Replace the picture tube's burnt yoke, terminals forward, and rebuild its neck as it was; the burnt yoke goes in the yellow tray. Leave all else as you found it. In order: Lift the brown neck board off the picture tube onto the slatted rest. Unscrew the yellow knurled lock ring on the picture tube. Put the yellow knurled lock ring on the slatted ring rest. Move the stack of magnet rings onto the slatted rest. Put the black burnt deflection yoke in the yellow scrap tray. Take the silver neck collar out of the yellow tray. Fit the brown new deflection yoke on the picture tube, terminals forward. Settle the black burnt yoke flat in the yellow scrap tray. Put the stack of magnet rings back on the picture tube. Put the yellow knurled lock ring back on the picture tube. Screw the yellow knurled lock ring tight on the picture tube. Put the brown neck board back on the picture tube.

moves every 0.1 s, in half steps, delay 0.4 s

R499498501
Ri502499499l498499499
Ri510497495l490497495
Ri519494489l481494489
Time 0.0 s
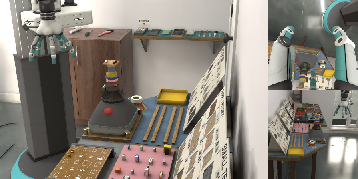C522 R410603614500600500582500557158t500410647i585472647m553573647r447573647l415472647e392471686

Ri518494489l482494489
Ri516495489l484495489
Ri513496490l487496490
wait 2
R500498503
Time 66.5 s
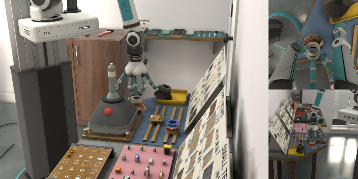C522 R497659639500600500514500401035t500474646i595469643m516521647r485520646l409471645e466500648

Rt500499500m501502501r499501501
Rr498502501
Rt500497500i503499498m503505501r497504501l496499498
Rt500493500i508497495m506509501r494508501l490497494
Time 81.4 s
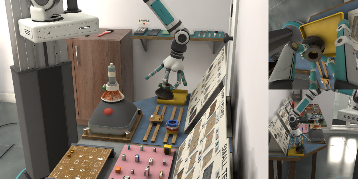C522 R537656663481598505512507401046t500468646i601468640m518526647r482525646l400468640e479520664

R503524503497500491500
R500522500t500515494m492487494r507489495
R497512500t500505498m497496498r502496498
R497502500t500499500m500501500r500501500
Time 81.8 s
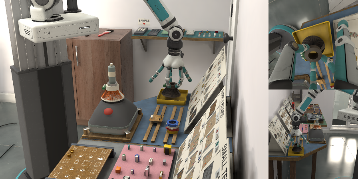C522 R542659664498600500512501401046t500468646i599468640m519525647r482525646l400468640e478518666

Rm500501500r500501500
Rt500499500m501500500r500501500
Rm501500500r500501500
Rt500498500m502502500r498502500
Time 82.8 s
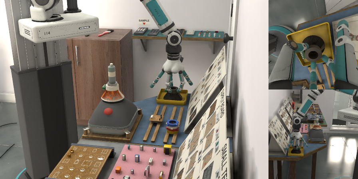C522 R542663664500600500512500401058t500462647i601467639m522530647r479529647l399467640e479520666

R499496501t500498500m501501500r499502500l491497492
R499486501
R497472500i501499499
R496448496501498499500
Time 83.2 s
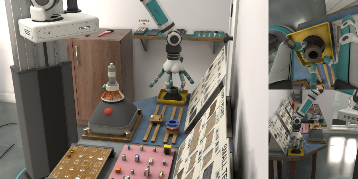C522 R542663664500600500512500401068t500458647i610464632m525534647r475534647l393465635e479520666

R498428489
R494430467500494500500
R491444443499486501500
R489466420500482500500
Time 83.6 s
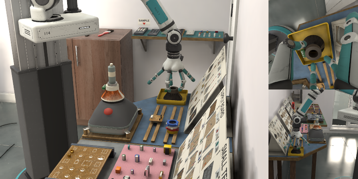C522 R542657664500600500513500401072t500456647i613463629m526535646r474535647l387463629e477515666

R488484405500480500500
R488494399499478501500
R488496399499476501500
R487498400500476500500
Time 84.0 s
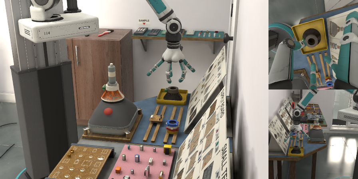C522 R541645652501600500522500402072t500456647i613463629m526535646r474536647l387463629e472506659

R487496400500478500500
R485496399499478499500
R487496398499478499500
R487496400499478501500
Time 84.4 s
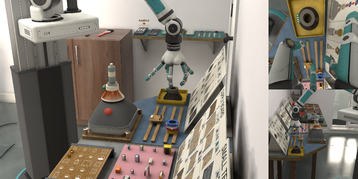C522 R539644632500600500537500407072t500456647i613463629m526535646r474536647l387463629e471508648

R487496400499476501500
R487496400499476499500
R487500400499478499500
R486512406500480500500
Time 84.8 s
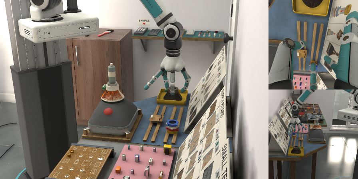C522 R537644609500600501552500415072t500456647i613463629m526535646r474536647l387463629e469511636

R489528418500482500500
R492548442499488499500
R494560464497492500500
R495550486
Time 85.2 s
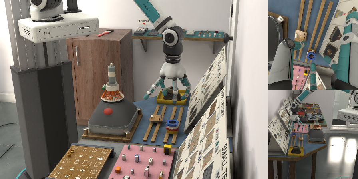C522 R534645587500600501567500426072t500456647i613463629m526535646r474536647l387463629e466518625

R497530497
R499512501
hold
hold
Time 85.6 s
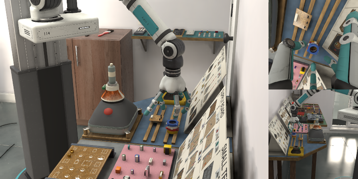C522 R533656575499600500573501432072t500456647i613463629m526535646r474536647l387463629e467530620

R497496500
hold
hold
hold
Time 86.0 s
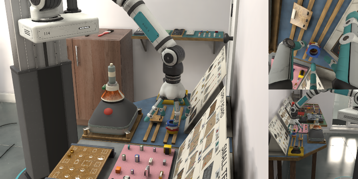C522 R533659575500600500573500432072t500456647i613463629m526535646r474536647l387463629e468531620

R499508501
R499520501
R499536501
R497546500
R496540501
R497524500t500502500m499499500r501498500
